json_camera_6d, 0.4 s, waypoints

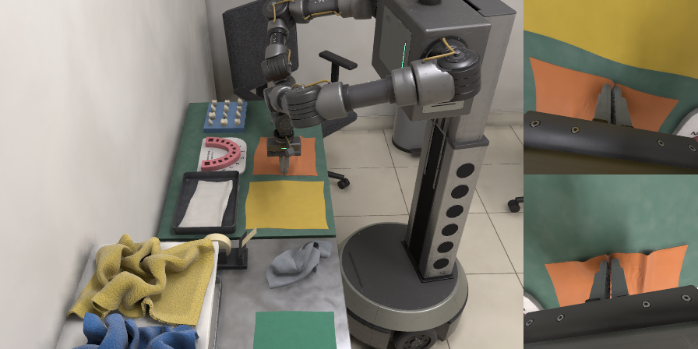R 91 -139 1888, 5 78 62, 100 -3 -4, 4. L 77 -17 1739, 4 78 62, -100 3 3, 3. Base. Camera 1096, -5 -78 -63
{"right": {"position": [0.091, -0.139, 1.888], "rotation": [0.007, -0.625, 0.780, 0.999, -0.034, -0.036], "gripper": 0.004}, "left": {"position": [0.077, -0.017, 1.739], "rotation": [-0.008, 0.625, -0.780, -0.999, 0.030, 0.034], "gripper": 0.003}, "base": [0.000, 0.000, 0.000]}

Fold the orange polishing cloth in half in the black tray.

{"right": {"position": [0.086, -0.158, 1.873], "rotation": [0.007, -0.625, 0.781, 0.999, -0.033, -0.035], "gripper": 0.000}, "left": {"position": [0.074, -0.036, 1.723], "rotation": [-0.007, 0.628, -0.778, -0.999, 0.037, 0.039], "gripper": 0.000}, "base": [0.000, 0.000, 0.000]}
